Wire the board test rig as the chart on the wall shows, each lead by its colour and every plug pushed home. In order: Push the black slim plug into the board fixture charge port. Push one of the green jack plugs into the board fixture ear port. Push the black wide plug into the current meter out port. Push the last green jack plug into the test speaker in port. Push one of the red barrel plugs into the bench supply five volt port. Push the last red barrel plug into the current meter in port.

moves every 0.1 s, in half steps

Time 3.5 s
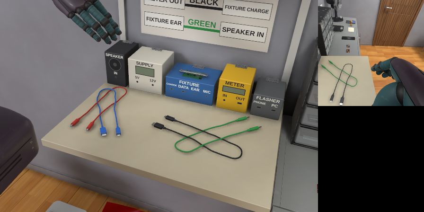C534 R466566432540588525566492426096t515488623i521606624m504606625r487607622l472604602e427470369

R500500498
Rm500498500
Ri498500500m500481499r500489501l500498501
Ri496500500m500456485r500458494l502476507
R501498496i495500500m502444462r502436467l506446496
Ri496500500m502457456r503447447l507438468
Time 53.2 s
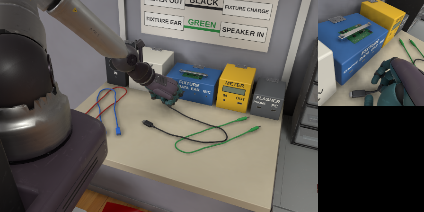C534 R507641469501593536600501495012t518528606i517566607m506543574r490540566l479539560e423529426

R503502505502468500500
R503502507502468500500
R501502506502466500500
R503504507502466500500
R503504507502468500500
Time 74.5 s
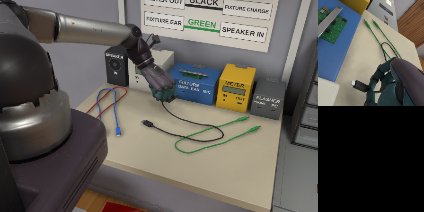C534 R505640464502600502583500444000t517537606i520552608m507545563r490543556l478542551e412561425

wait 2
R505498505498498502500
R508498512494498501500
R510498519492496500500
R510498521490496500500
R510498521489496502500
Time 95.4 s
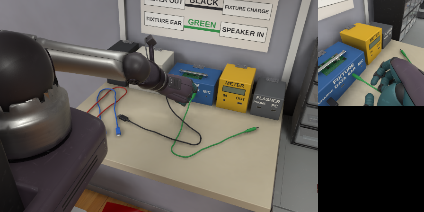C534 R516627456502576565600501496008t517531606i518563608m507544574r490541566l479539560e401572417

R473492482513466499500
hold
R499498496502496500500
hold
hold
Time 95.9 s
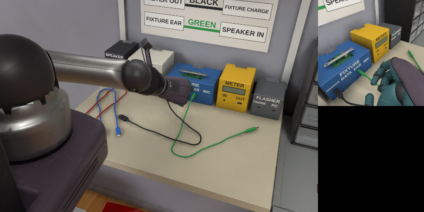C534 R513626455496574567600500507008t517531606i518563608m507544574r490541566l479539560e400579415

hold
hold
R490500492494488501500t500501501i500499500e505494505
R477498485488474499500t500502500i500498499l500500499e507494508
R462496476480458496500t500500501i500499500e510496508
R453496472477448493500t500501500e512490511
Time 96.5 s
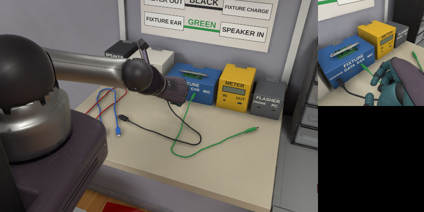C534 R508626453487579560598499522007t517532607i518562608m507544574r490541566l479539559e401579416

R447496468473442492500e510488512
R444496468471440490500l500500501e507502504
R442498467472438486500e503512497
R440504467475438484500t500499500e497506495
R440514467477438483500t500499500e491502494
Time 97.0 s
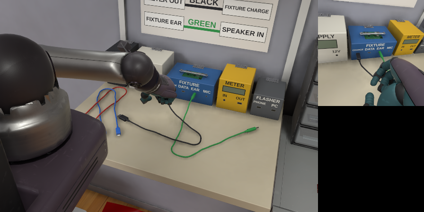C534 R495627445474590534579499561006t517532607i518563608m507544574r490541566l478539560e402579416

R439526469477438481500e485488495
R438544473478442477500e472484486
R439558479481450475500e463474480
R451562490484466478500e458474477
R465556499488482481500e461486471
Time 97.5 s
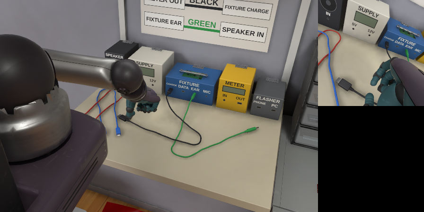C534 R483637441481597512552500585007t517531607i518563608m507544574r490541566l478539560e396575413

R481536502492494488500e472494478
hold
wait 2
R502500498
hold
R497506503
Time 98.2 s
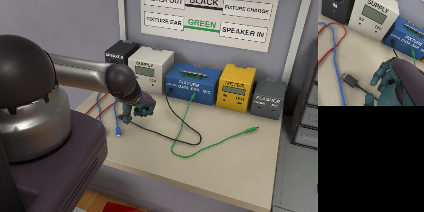C534 R482641441485598509551500586007t517531607i518563608m507544574r490541566l478539560e393575410

R487514514500502500500
R481524523
R481530523
R486532516
R492528507e497498497
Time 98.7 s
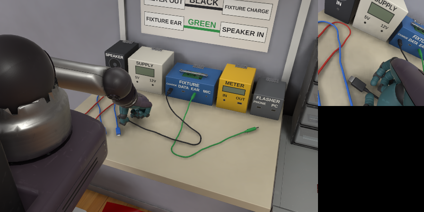C534 R479646445485598509552500585007t517531607i518563608m507544574r490541566l478539560e390575408

R496520501e502494502
R500510498
hold
hold
Rt500505500i501495500
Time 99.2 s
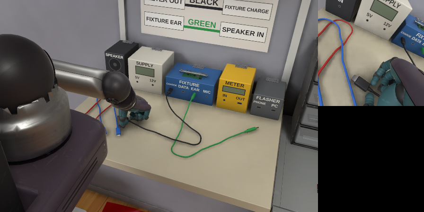C534 R478648445485598509552500585007t518532606i518562608m507544574r490541566l478539560e391574409

R500504498
hold
Ri500496501
Ri500496501
Rt500496501i500496501
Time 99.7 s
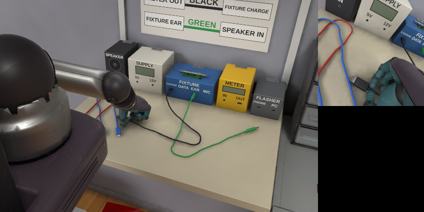C534 R478648445485598509552500585000t518536606i519555607m507544574r490541566l478539560e391574409

Ri500496501
Rt500499500i500499500l501500499
Rt500504499i500498499m500500498r500500498l501501498
Rt501507498i501497497m500500497r500500497l501500497
Rt500507498i501496498
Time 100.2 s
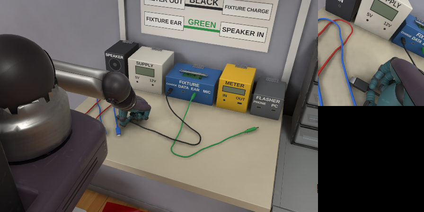C534 R478648445485598509552500585000t518537605i519553606m507544572r490541564l479539558e391574409

Rm500500497r500500497l501500497
R500500498t500503500i500498500m500500497r500500497
R500494498m500500497l500500498
R500488498m500500497r500501498l500501498
R500480498
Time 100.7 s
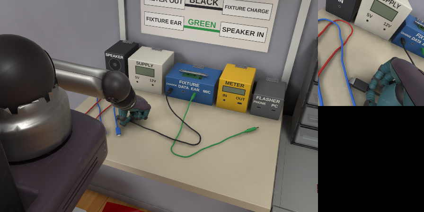C534 R478647445485598509552500585000t518537606i519553608m507544567r491541560l479540554e390573409

R502472498t500504498i500496498r499501498l500501499
R502464498t500503499i500497499
R502460498
R500458498
R501466496
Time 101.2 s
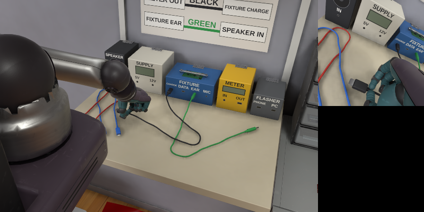C534 R478640445485598509552500585000t517537606i519553608m507544567r490541559l479540554e390569409

R501478496
hold
hold
hold
R523494497500512500500i501496498
R548486494500524500500t501504498
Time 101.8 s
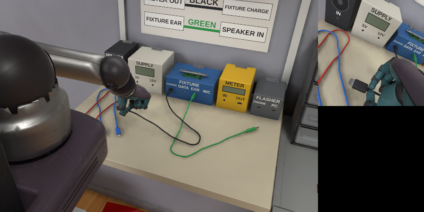C534 R479638445485598509553500585000t517537606i519553608m507544567r490541559l479540554e390567410

R577478492502540500500m500500499e528482531
R596474490502550498500l500500499e541476537
R607476488502556498500r500501499
R609478486502558498500
R611482487502558498500
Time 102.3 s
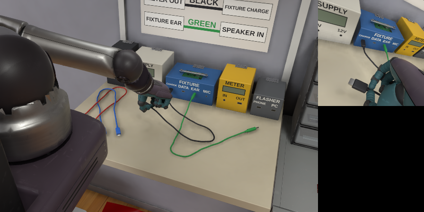C534 R498633444489598515579499562000t518537606i519553608m507544566r490542558l478540553e399561418

R611486487502558498500
R613490489501558496500
R613494487501560496500
R611498487501560496500m500500501r500500501l501500501e574456536
R611502487501560496500r500499501e585450534
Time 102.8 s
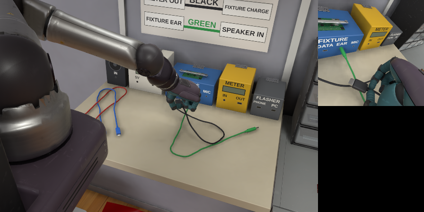C534 R521632441498598519597498523000t518537606i519553608m507544566r490542558l478540553e414552427

R611506489501560496500m500500502e600444531
R611508489501558496500r500499501l500500501e611436528
R608508490501556496500e612452522
R606510494503554497500e588504519
R603516497503552497500e560572517
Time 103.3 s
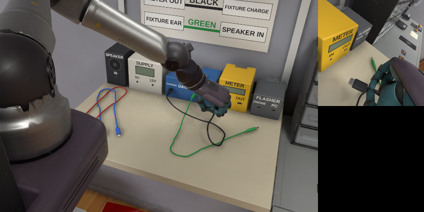C534 R545634439507598518598496482000t518537606i519553608m507544568r490541560l478540554e436542432

R601520497501552496500
R577530504498540498500m500500499r500501499
R550536513498526498500m500500498l500500499
R523528515
Rr500500499
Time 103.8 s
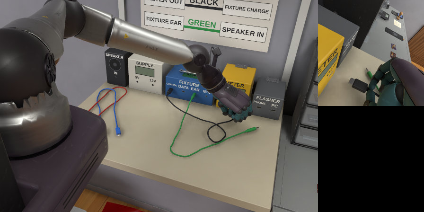C534 R560640441513598515590494457000t518537606i519553608m507544566r490542559l478540554e444561433

hold
hold
R500500498
Rl501501499
hold
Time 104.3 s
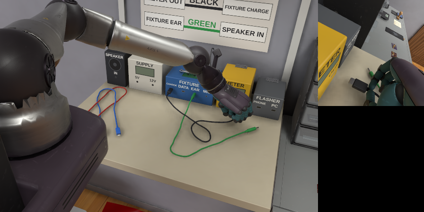C534 R560640441514598515590494457000t518537606i519553608m507544566r490542559l478540553e444562433

hold
hold
R504498511500496498500
R507496524502494498500
R511496533502492498500
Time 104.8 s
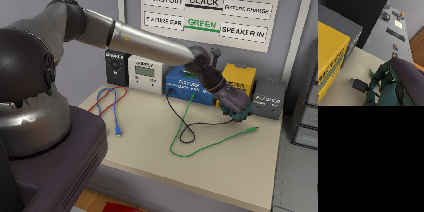C534 R561640443514598516591494458000t518537606i519553608m507544566r490542559l479541553e444562433

R512494531502492498500
R508496522500494498500
hold
hold
hold
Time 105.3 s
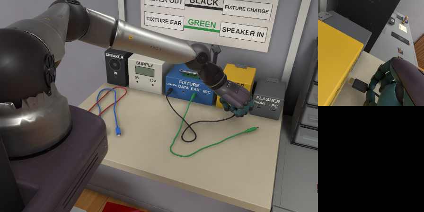C534 R562640448514598517592493462000t518537606i519553608m507544566r490542559l479541553e446563433

hold
R502500500
R503500503
R505500503
R505498505
R503498505l500500501
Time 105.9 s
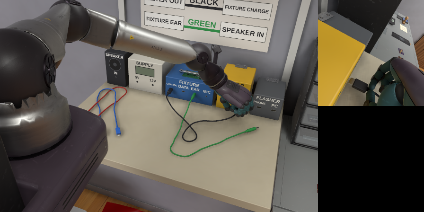C534 R563640448514598517592493462000t518537606i519553608m507544566r490542559l479541553e446563433

R503498507
R503500507
R505498507
R505498507
R504498509t501505498i501495498
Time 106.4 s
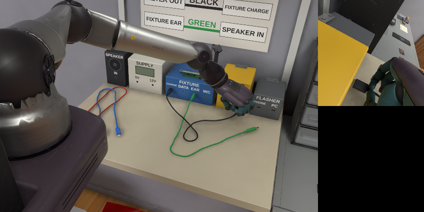C534 R563640450514598516592493462000t517537606i519553608m507544566r490542559l478541553e447564433

R503498507i501495497
Rt501506497i501494496
Rt502507497i501493496
Rt502508496
Ri501492495
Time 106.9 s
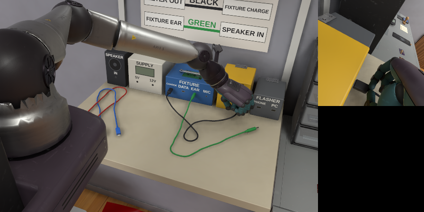C534 R563640450514598516592493461000t517537606i519553609m507544566r490542559l478541553e447564433

Rt502509496
R501496506t502509495i502491494r500500499l500500499
R502496509
R502496511500500498500t502511494i502490493m500501499r500501498
R503496513499500496500
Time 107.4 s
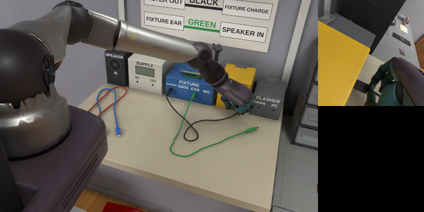C534 R564640450515598516592493461000t516538606i520553609m507544565r490542557l478541552e447564433

R501496513499498494500i502489493m500501498l500500499
R501496516499498494500
R500496518500498498500
R502496519503498503500
R502496519505498507500
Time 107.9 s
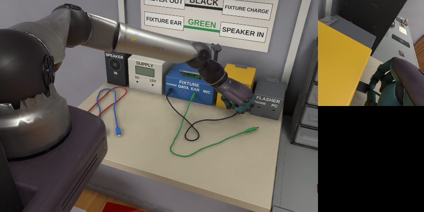C534 R564639451516597516592491461000t516538606i519554609m507545564r490543557l478541552e447566433

R503496517506498511500
R503496515506498511500e522482503
R503496515506498509500e520486502
R503496517503498505500e508500500
R503496517501498496500e498510500
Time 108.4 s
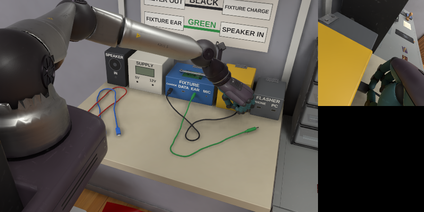C534 R564639452509598518592498461000t516538607i519553609m507545564r490543557l478541552e450562433

R503496517497498493500
hold
hold
hold
R503496507
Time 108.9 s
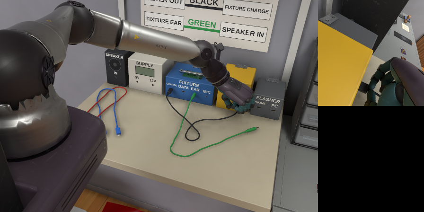C534 R564639452512598517592495461000t516538607i519553609m507545564r490543557l478541552e449564433

R500498500500500500500m500500499r500501499
R500498498t502506496i501494495m500499502r500500501l501500501
R500500498500500500500t501498500i499504498m499499507r500500504l500500503
Rt501492499i499512499r500496507l501498507
Rt501491500i498513500m500500506r500498507
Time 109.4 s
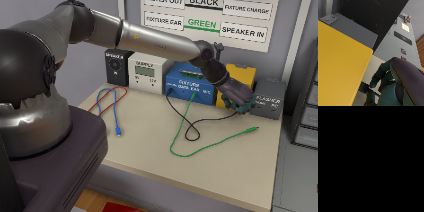C534 R564640452512598517592495461003t517534606i519560607m506544570r490541562l478540556e449564433

R500498498t501489501i498512501m500501504
Rt501492501i499504500m500500504r500500502l500500502
Rr500500502
R499496496t500501500i500498500l500500501
R496478489502500500500
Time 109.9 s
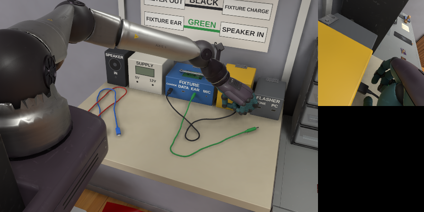C534 R564639451512598517592495461015t518526607i517567608m506544574r490540566l479539559e449564433

R494456480507500497500i500499500
R489436463520502492500
R484432450534508487500t499500500e475400501
R485446446543520482500t500502499i501497499m500500499r500500499l500500499e472418498
R490468451543532479500t499500500i500499500m500500501r499500500l501500500e474454497
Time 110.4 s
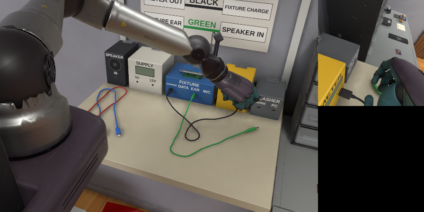C534 R562627444521591534589496455011t517528606i518565607m506544574r490540566l478539559e444548434

R499486459539544478500t500502499i500497499m500500499r500500499l500500499e466512497
R501496465535550481500t500499500i499500500m500500501r500500501l500500501e450568495
R505500468526556485500t500501500e437626489
R504500470516560491500t500499501e451646481
R508502471503562503500t500501500e485622483
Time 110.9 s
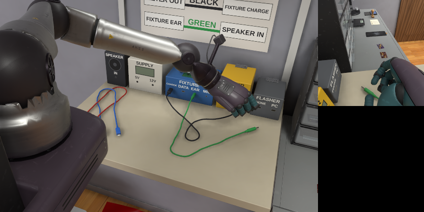C534 R563626438546580538566499425011t517528606i518565607m506544574r490540566l478539560e435562432

R510506471495562513500
R518516475486556526500t500501500
R522528482485548534500
R524540491485532532500
R523542499490516527500
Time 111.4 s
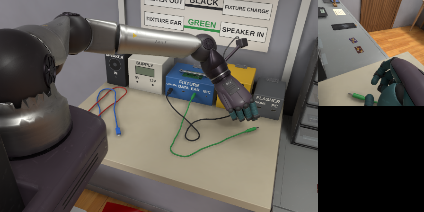C534 R566632433540590515536500407010t517529606i518565607m506544574r490540566l478539560e447571432

R516534499495506515500
R508518500
R502506498500500502500
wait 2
R500498498
R502508498
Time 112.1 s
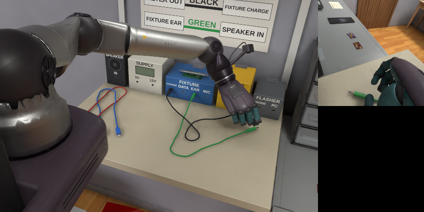C534 R568636434535593513534500406010t517529606i518565607m506544574r490540566l478539560e453571432

R510526500
R514546501
R518554504500500502500e529538488
R514552503e525534489
R510542500
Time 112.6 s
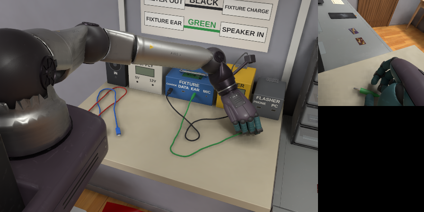C534 R570645434535593513534500406010t517529606i518565607m506544574r490540566l478539560e457576430

R504530499
hold
hold
R500502498
Rt500504500i500495500
hold
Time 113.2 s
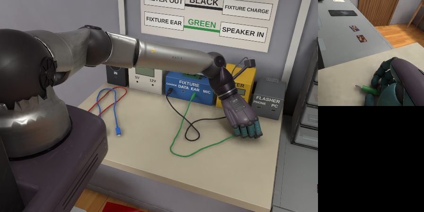C534 R571648434535593513534500406009t517530606i518564607m506544574r490540566l478539560e459578430

hold
Rt500502500i501495500
Rt500502500
Rt500499501i501496501
Rt499496500i500496500
